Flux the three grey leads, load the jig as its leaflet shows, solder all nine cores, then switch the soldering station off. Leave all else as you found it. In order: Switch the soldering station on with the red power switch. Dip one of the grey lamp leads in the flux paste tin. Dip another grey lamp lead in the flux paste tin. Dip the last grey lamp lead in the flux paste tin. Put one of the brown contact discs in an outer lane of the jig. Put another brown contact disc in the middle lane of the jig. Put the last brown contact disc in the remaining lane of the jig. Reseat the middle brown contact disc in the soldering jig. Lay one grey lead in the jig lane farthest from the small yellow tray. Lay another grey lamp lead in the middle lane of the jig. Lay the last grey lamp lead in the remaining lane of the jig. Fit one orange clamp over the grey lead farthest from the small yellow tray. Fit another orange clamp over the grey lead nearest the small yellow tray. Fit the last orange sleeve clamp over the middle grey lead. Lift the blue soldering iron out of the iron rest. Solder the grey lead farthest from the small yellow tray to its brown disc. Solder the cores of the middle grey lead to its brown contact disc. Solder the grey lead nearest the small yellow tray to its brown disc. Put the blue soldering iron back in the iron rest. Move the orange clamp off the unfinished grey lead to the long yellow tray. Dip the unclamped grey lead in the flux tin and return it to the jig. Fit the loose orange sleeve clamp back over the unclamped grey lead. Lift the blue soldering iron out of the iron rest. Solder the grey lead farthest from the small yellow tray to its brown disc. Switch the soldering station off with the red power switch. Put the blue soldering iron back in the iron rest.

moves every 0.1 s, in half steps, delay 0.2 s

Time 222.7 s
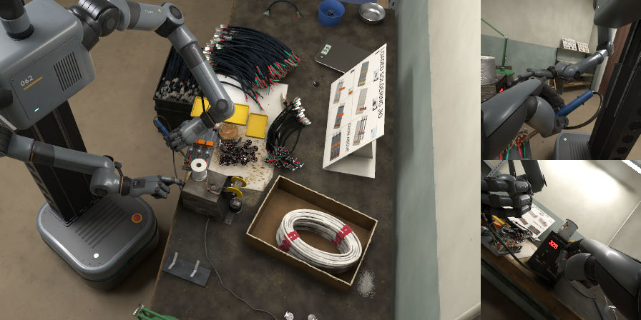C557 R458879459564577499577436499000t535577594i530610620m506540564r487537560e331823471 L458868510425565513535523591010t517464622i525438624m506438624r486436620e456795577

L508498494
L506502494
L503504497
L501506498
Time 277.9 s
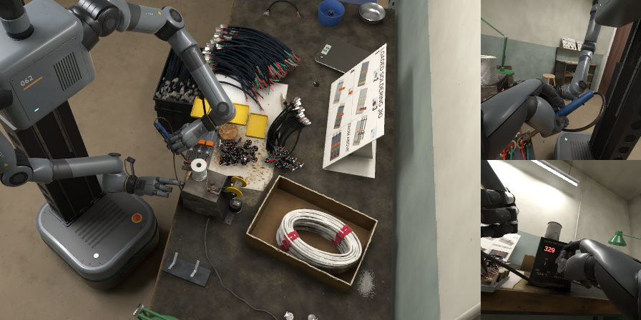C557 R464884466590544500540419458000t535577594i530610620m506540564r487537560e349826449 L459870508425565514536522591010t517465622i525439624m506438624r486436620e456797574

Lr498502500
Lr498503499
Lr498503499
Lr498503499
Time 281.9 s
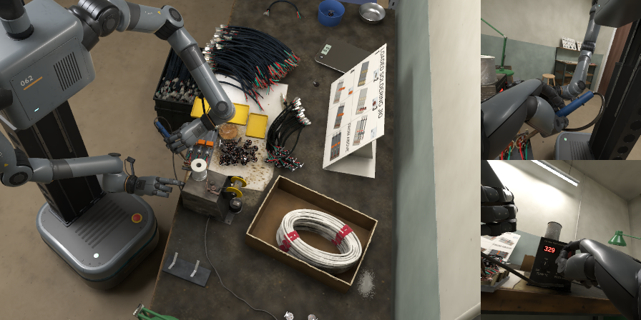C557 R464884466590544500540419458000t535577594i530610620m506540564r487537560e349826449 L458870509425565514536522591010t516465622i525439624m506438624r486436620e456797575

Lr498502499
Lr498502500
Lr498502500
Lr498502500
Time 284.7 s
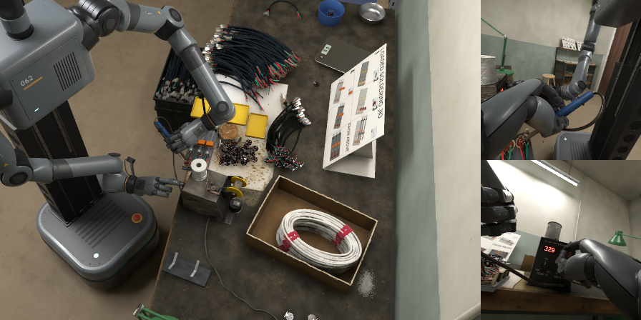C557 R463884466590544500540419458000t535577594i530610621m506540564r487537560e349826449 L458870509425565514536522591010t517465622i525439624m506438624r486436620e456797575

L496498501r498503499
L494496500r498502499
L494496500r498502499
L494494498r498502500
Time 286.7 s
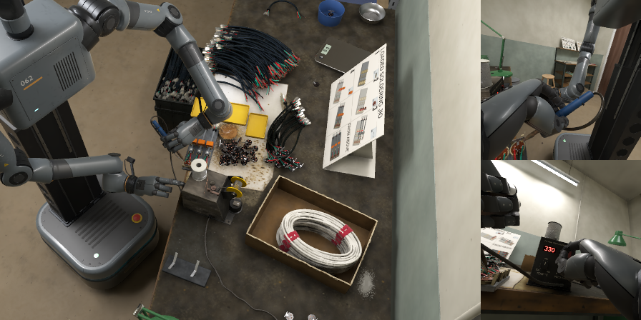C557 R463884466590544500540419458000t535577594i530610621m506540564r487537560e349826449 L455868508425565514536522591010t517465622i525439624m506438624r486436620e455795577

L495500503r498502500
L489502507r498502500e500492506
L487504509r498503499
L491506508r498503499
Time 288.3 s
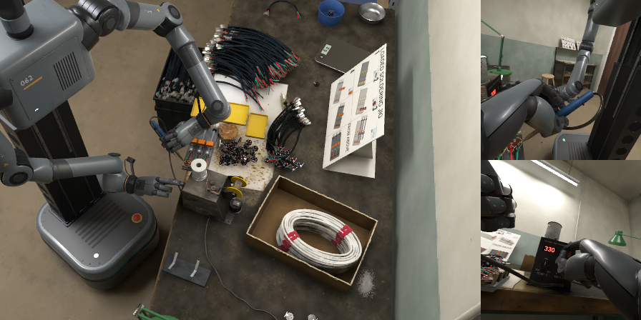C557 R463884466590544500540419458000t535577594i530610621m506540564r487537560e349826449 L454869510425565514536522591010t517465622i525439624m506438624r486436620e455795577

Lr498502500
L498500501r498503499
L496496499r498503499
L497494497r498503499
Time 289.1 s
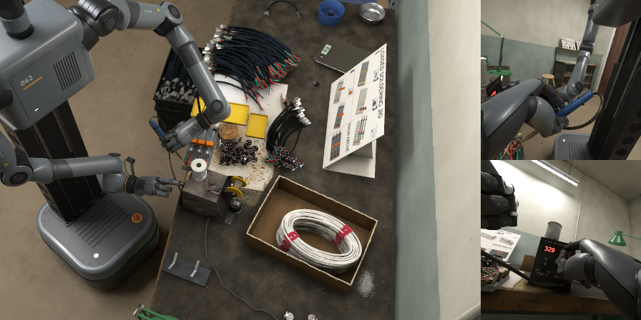C557 R463884466590544500540419458000t535577594i530610621m506540564r487537560e349826449 L454868509425565514536522591010t517465622i525439624m506438624r486436620e455795577

Lr498502500
Lr498502500
Lr498503499
Lr498503499
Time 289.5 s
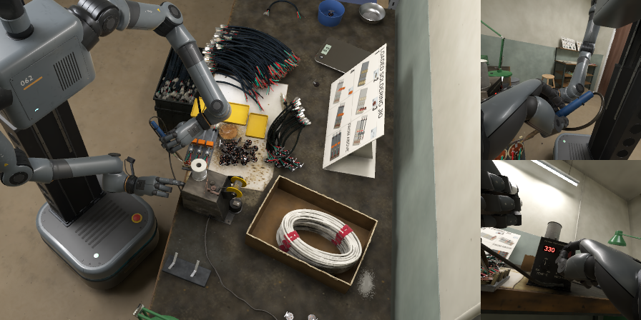C557 R464884466590544500540419458000t535577594i530610621m506540564r487537560e349826449 L454868508425565514536522591010t516465622i525439624m506438624r486436620e455795577

Lr498503499
Lr498502500
Lr498502500
Lr498502499
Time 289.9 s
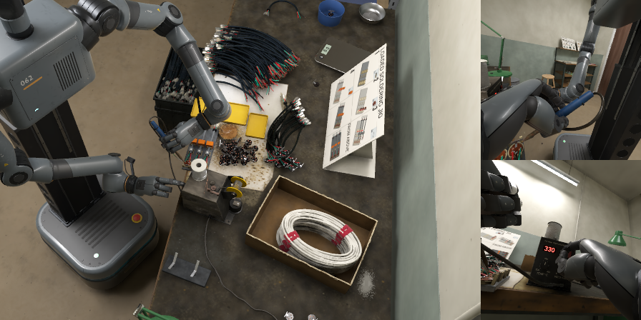C557 R463884466590544500540419458000t535577594i530610621m506540564r487537560e349826449 L454868508425565514536522591010t517465622i525439624m506438624r486436620e455795577

Lt506470486r498503499
L499500504r498503499
L498504508r498502500
L497506510r498502500
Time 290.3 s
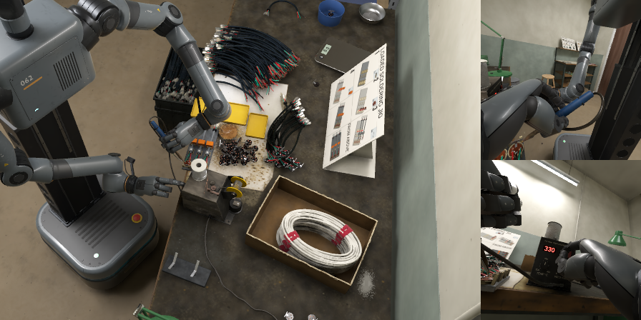C557 R463884466590544500540419458000t535577594i530610621m506540564r487537560e349826449 L454868508425565514536522591010t517465622i525439624m506438624r486436620e455795577

L495506509r498502500
L496504507r498503499
L499504504r498503499
L502504501r498503499
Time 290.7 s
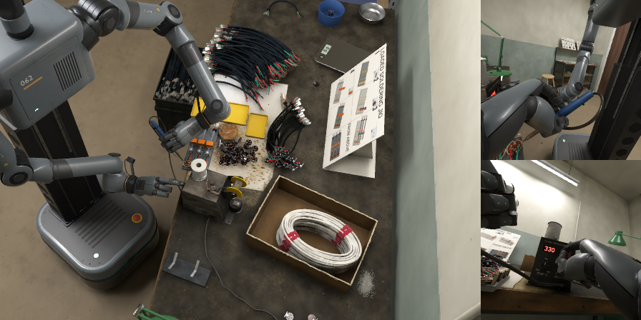C557 R464884466590544500540419458000t535577594i530610621m506540564r487537560e349826449 L454869509425565514536522591010t517465622i525439624m506438624r486436620e454795578

L504502499r498502499
L504500499t505470486r498502499
L504498499r498502500
L504498499r498502500
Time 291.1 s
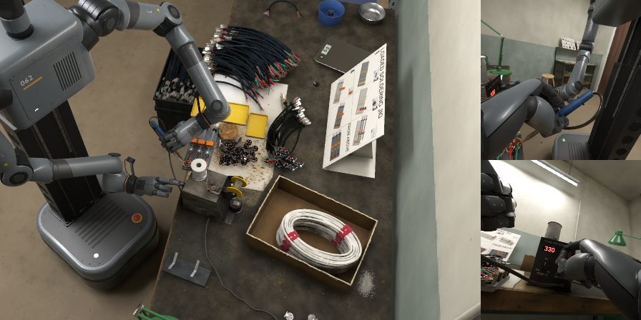C557 R463884466590544500540419458000t535577594i530610621m506540564r487537560e349826449 L454870510425565514536522591010t517465622i525439624m506438624r486436620e454795577

L504500499r498502500
L502500499r498503499
Lr498503499
Lr498503499
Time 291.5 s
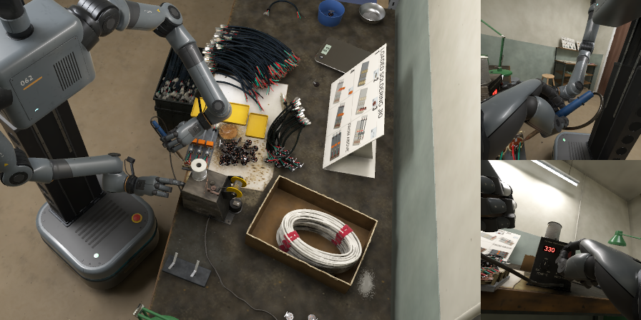C557 R463884466590544500540419458000t535577594i530610621m506540564r487537560e349826449 L455870509425565514536522591010t517465622i525439624m506438624r486436620e455796577

L498498501r498502499
L496496499r498502499
L495492496r498502500
L497492497r498502500
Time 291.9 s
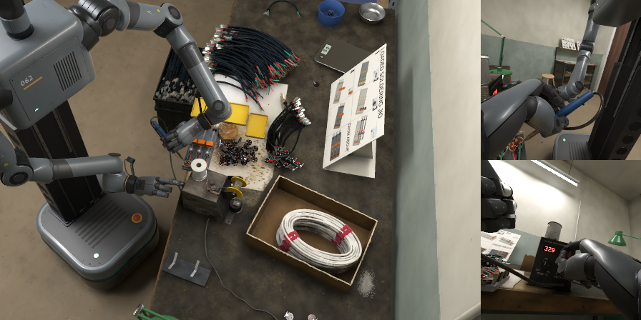C557 R463884466590544500540419458000t535577594i530610621m506540564r487537560e349826449 L455869509425565514536522591010t517465622i525439624m506438624r486436620e455795577

Lr498502500
Lr498503499
Lr498503499
Lr498503499
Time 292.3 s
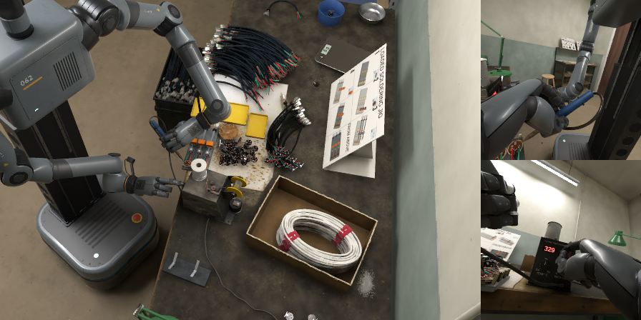C557 R463884466590544500540419458000t535577594i530610621m506540564r487537560e349826449 L454868509425565514536522590010t517465622i525439624m506438624r486436620e455795577

L502496499r498502500
L508492494r498502500
L521492494r498502500
L533496495r498503499
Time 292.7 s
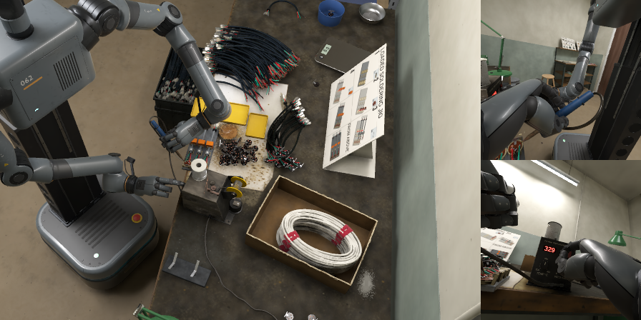C557 R463884466590544500540419458000t535577594i530610621m506540564r487537560e349826449 L455868509425565514536522591010t517465622i525439624m506438624r486436620e455795577

L537500497r498503499
L537502497r498503499
L526504497r498503499
L513504498r498503499
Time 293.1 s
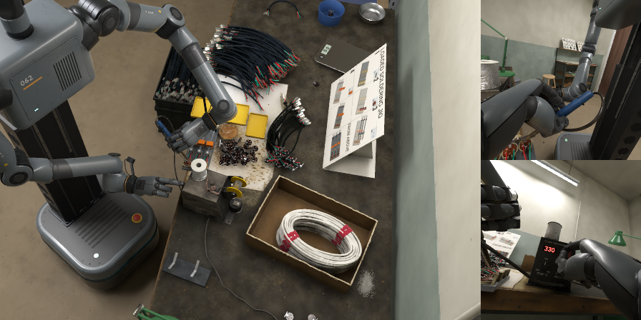C557 R464884466590544500540419458000t535577594i530610621m506540564r487537560e349826449 L461867507425565514536523591010t517465622i525439624m506438624r486436620e458796573

Lr498502499
Lr498502499
Lr498502500
Lr498502500
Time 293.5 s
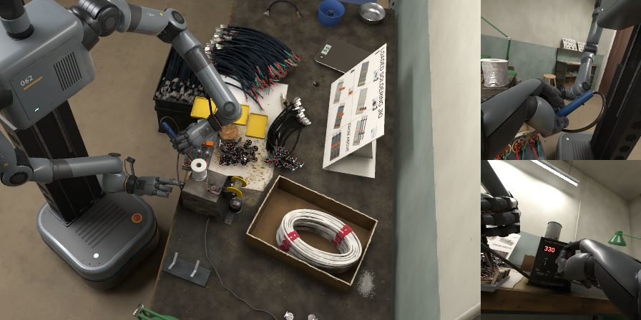C557 R463884466590544500540419458000t535577594i530610621m506540564r487537560e349826449 L464868507425565514536522591010t517465622i525439624m506438624r486436620e458797572

Lr498502500
Lr498503499
Lr498503499
Lr498503499
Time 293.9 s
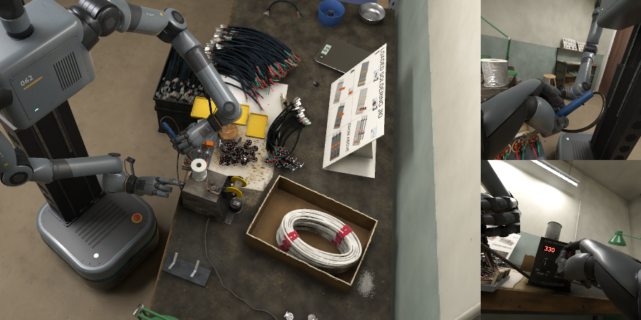C557 R463884466590544500540419458000t535577594i530610621m506540564r487537560e349826449 L464868507425565514536522591010t517465622i525439624m506438624r486436620e458797572

Lr498502499
L500502500r498502499
L500504500r498502500
L500506500r498502500
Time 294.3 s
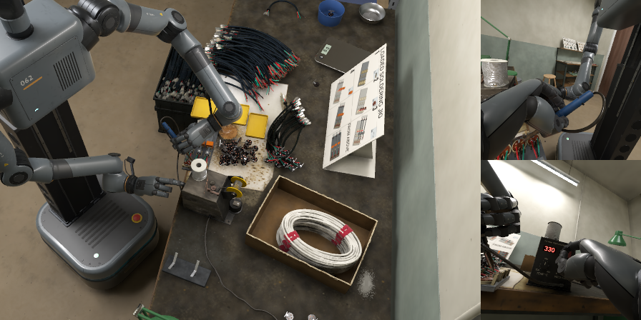C557 R463884466590544500540419458000t535577594i530610621m506540564r487537560e349826449 L464868507425565514536522591010t517465622i525439624m506438624r486436620e458797572

L500506500r498502500
L500504500r498503499
L500502500r498503499
Lr498503499
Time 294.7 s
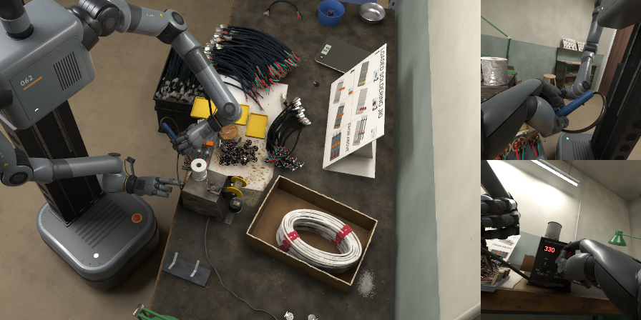C557 R463884466590544500540419458000t535577594i530610621m506540564r487537560e349826449 L464869507425565514536522591010t517465622i525439624m506438624r486436620e458798571

L500502500r498502499
Lr498502499
Lr498502500
Lr498502500
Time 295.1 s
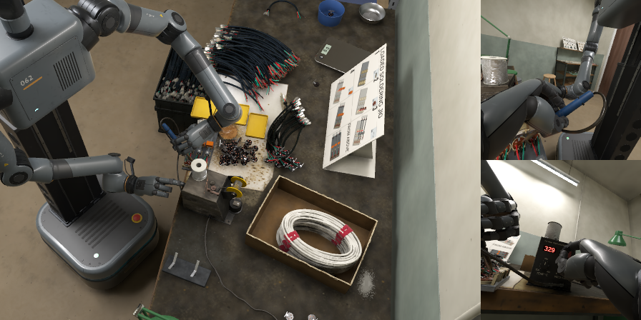C557 R463884466590544500540419458000t535577594i530610621m506540564r487537560e349826449 L464870507425565514536522591010t517465622i525439624m506438624r486436620e458798571

Lr498502500
Lr498503499
Lr498503499
Lr498502499
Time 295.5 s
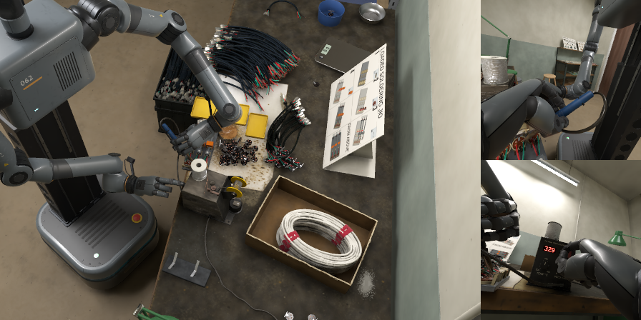C557 R463884466590544500540419458000t535577594i530610621m506540564r487537560e349826449 L464870507425565514536522591010t517465622i525439624m506438624r486436620e458798571

Lr498502500
Lr498502500
R505500497 Lr498502500
R512500495 Lr498503499
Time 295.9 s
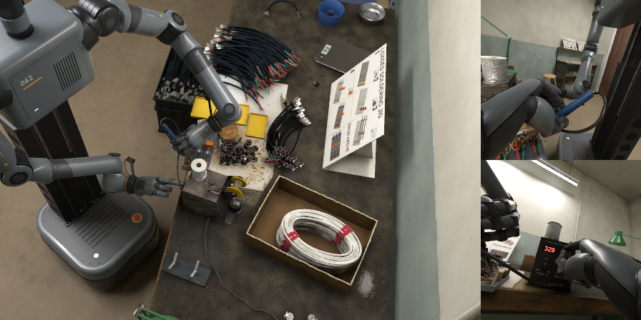C557 R463884466590544500540419458000t535577594i530610621m506540564r487537560e349826449 L464870507425565514536522591010t517465622i525439624m506438624r486436620e458798571

R514498496 L502500501r498503499
Lr498503499
Lr498502500
Ri500502499 Lr498502500
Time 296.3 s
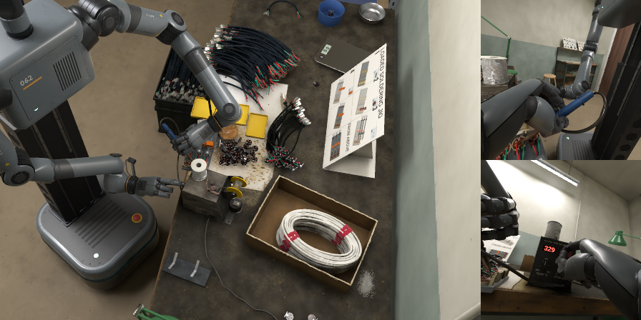C557 R465884466590544500539418458000t535577594i529609621m506540564r487537560e351826449 L464870507425565514536522591010t517465622i525439624m506438624r486436620e458798571

Lr498502500
Lr498503499
Ri500503499 Lr498503499
Lr498503499
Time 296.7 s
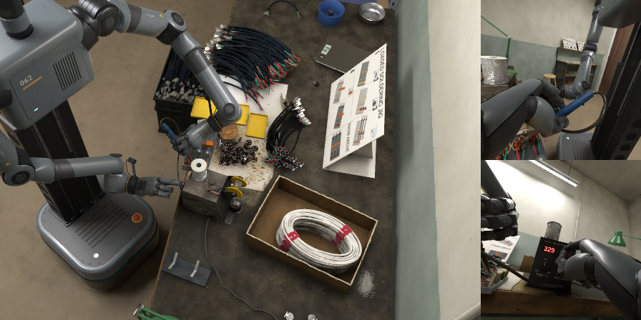C557 R465884466590543500539418458000t535577594i529608621m506540564r487537560e351826449 L464870507425565514536522591010t517465622i525439624m506438624r486436620e458798571

Lr498503499
Ri500504499 Lr498503499
R502502501 Lr498502499
R495500503 L500500500r498502500
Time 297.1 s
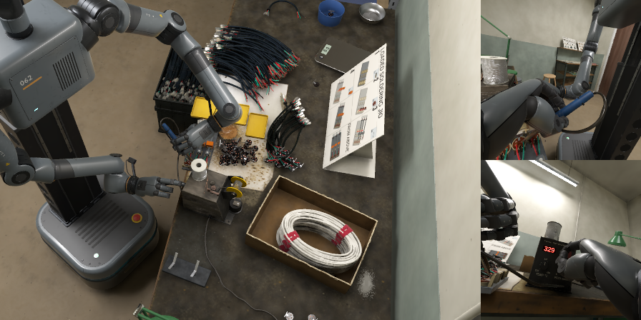C557 R465884466590543500539418458000t535577594i529609621m506540564r487537560e351826449 L464870507425565514536522591010t517465622i525439624m506438624r486436620e458798571

R493502504i500503499 Lr498502500
Ri500500499 Lr498502500
Ri500498500 Lr498503499
Lr498503499
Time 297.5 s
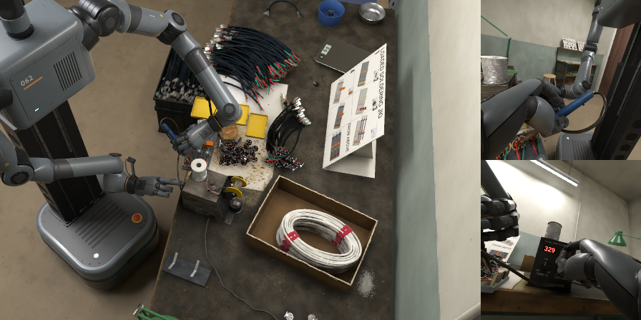C557 R464884466590544500540419458000t535577594i530613620m506540564r487537560e350826449 L464870507425565514536522591010t517465622i525439624m506438624r486436620e458798571

Ri500499501 Lr498503499
Ri500499501 Lr498502499
Lr498502499
Lr498502500
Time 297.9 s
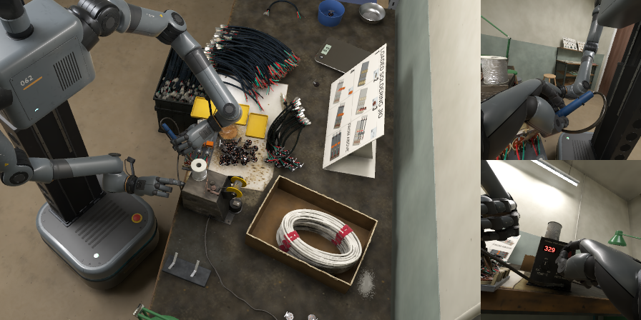C557 R464884466590544500540419458000t535577594i530611620m506540564r487537560e350826449 L464870507425565514536522591010t517465622i525439624m506438624r486436620e458798571

L500498500r498502500
L501494498r498502500
L501492498r498503499
L500490500r498503499
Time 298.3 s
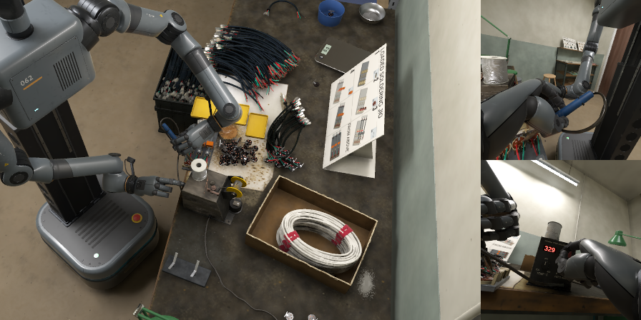C557 R464884466590544500540419458000t535577594i530610621m506540564r487537560e350826449 L464870507425565514536522591010t517465622i525439624m506438624r486436620e458798571

L504490499r498503499
L509492499r498502500
L513496498r498502500
L513500498r498502499
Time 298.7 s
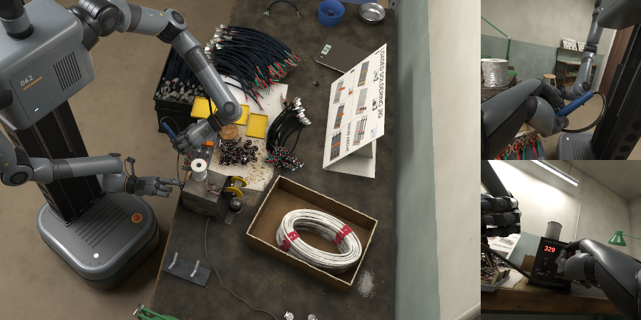C557 R464884466590544500540419458000t535577594i530610621m506540564r487537560e350826449 L465868507425565514536522591010t517465622i525439624m506438624r486436620e459797571

L511502499r498503499
L506502500r498503499
L504502501r498502500
Lr498502500
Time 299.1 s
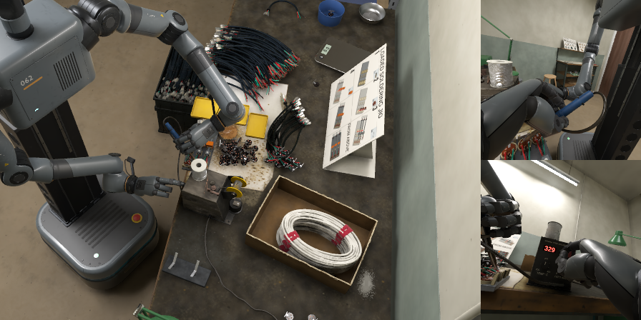C557 R464884466590544500540419458000t535577594i530610621m506540564r487537560e350826449 L467868506425565514536522591010t517465622i525439624m506438624r486436620e459797570

Lr498502499
Lr498503499
Lr498503499
Lr498502500
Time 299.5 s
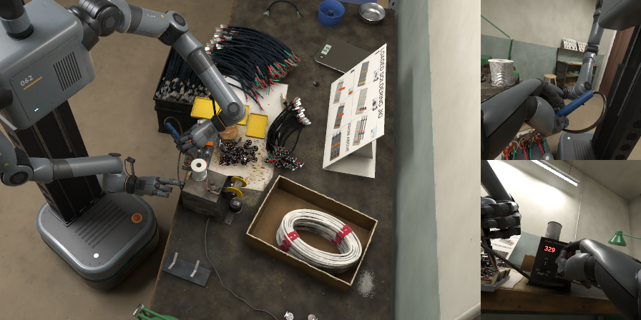C557 R464884466590544500540419458000t535577594i530610621m506540564r487537560e350826449 L468868506425565514536522591010t517465622i525439624m506438624r486436620e460797569

Lr498502500
Lr498502500
Lr498503499
L500502500r498503499
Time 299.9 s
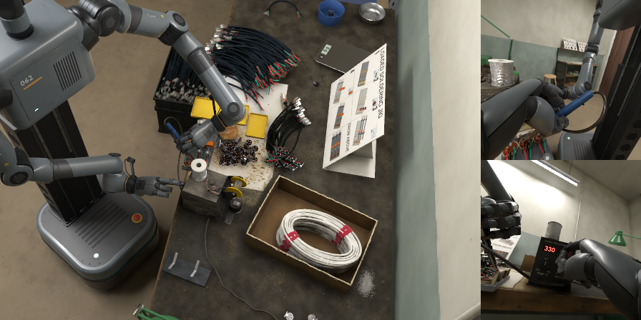C557 R464884466590544500540419458000t535577594i530610621m506540564r487537560e350826449 L467868506425565514536522591010t517465622i525439624m506438624r486436620e460797569

L501504498r498503499
L499504498r498502499
L500504500r498502499
L500504500r498502500
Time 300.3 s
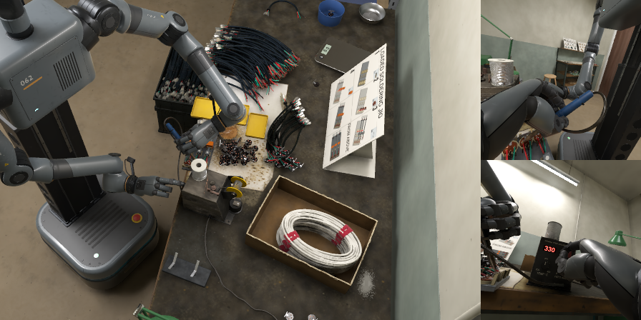C557 R464884466590544500540419458000t535577594i530610621m506540564r487537560e350826449 L468869506425565514536522591010t517465622i525439624m506438624r486436620e460798569

L500504500r498502500
Lr498502500
L500502500r498503499
Lr498503499
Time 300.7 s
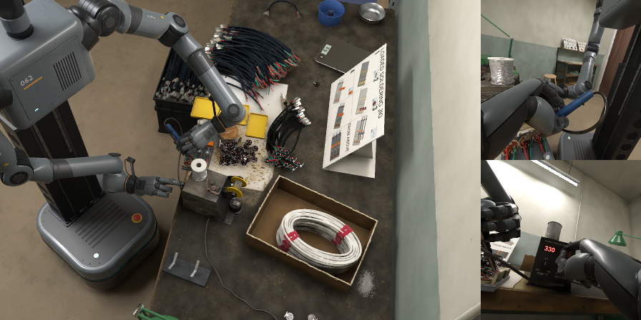C557 R464884466590544500540419458000t535577594i530610621m506540564r487537560e350826449 L467870506425565514536522591010t517465622i525439624m506438624r486436620e459798568

Lr498503499
Lr498502499
Lr498502499
Lr498502500
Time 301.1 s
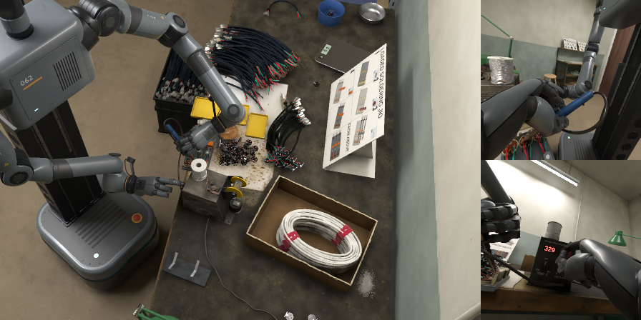C557 R464884466590544500540419458000t535577594i530610621m506540564r487537560e350826449 L467870506425565514536522591010t517465622i525439624m506438624r486436620e459798568

Lr498502500
Lr498502500
R504498499 Lr498503499
R512498495 Lr498503499
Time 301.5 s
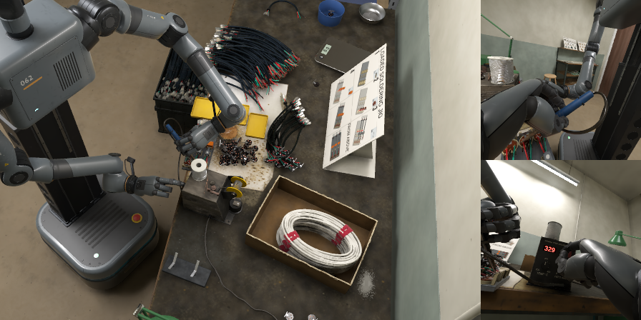C557 R464884466590544500540419458000t535577594i530610621m506540564r487537560e350826449 L467870506425565514536522591010t517465622i525439624m506438624r486436620e459798568

R512500495 Lr498502499
R507500496 Lr498502500
Lr498502500
Ri500501499 Lr498502500
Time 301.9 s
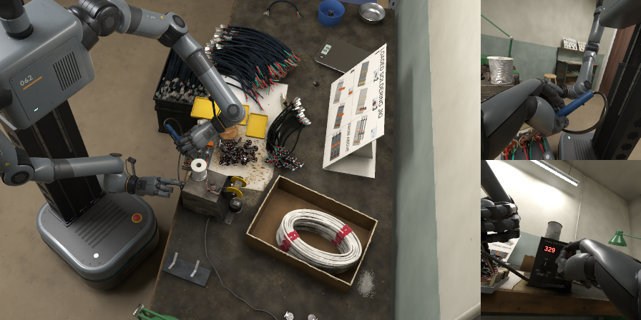C557 R465884466590544500539418458000t535577594i529609621m506540564r487537560e351826449 L467870506425565514536522591010t517465622i525439624m506438624r486436620e459798568

Lr498503499
Lr498503499
Lr498503499
Lr498502500
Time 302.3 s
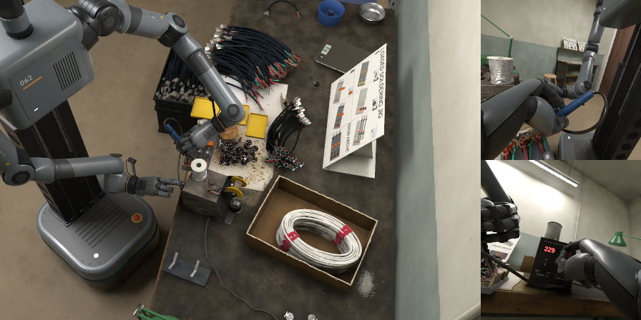C557 R465884466590543500539418458000t535577594i529609621m506540564r487537560e351826449 L467870506425565514536522591010t517465622i525439624m506438624r486436620e459798568

Lr498502500
Lr498502499
R501502498 Lr498503499
R493502502 Lr498503499
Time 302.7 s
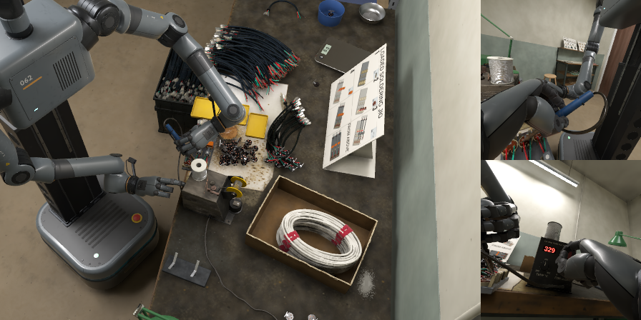C557 R465884466590543500539418458000t535577594i529609621m506540564r487537560e351826449 L467870506425565514536522591010t517465622i525439624m506438624r486436620e459798568

R493502502 Lr498502500
R496500501i500501500 Lr498502500
R498500501 Lr498502500
Lr498503499
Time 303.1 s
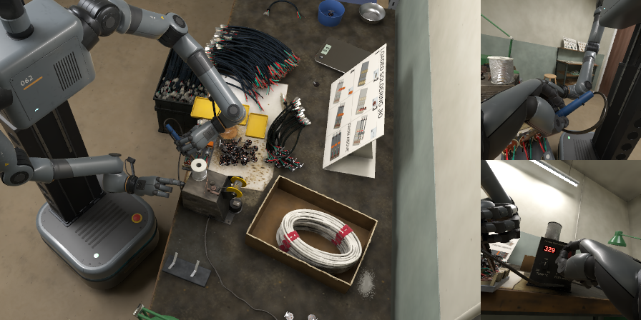C557 R464884466590544500540419458000t535577594i530610620m506540564r487537560e350826449 L468870506425565514536522591010t517465622i525439624m506438624r486436620e459798568

Ri500499500 Lr498503499
Lr498503499
Lr498502499
Lr498502499
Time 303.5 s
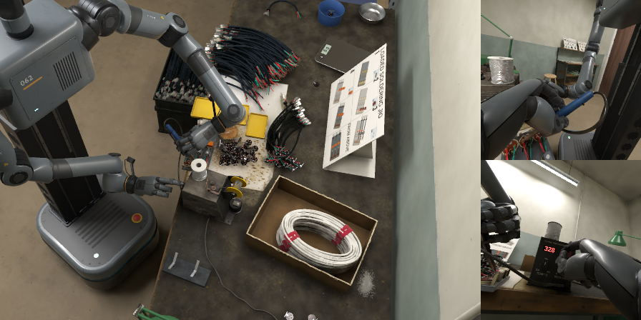C557 R464884466590544500540419458000t535577594i530610620m506540564r487537560e349826449 L468870506425565514536522591010t517465622i525439624m506438624r486436620e459798568

L500498500r498502500
L500496500r498502500
L501492498r498502500
L501488498r498503499
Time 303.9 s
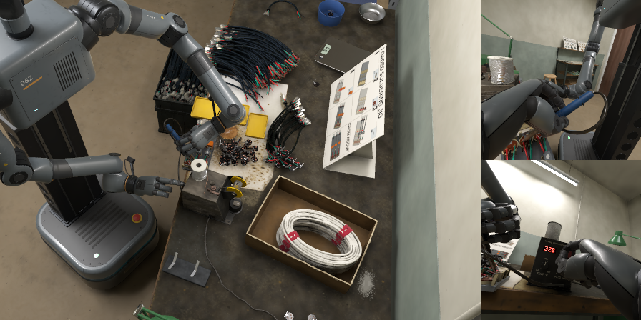C557 R464884466590544500540419458000t535577594i530610620m506540564r487537560e349826449 L467870506425565514536522591010t517465622i525439624m506438624r486436620e459798568

L498488501r498503499
L494492506r498503499
L493498510r498502500
L492502512r498502500
